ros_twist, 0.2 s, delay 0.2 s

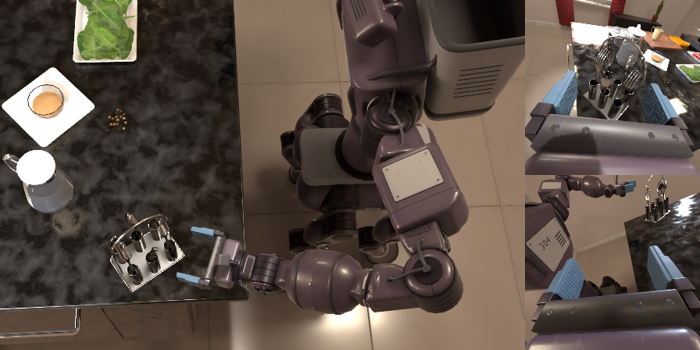R 448 -244 1160, -3 100 -7, 98 1 -21, 94. L 573 471 1107, 94 -32 -15, -31 -95 5, 94. Camera 528 898 2514, -8 -40 -91, -100 6 6

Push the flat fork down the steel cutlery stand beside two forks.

right_twist: {linear: {x: 0.000, y: 0.000, z: 0.000}, angular: {x: 0.00, y: 0.00, z: 0.00}}
right_gripper: {position: 0.094}
left_twist: {linear: {x: -0.041, y: 0.004, z: 0.033}, angular: {x: 0.00, y: 0.00, z: 0.00}}
left_gripper: {position: 0.094}
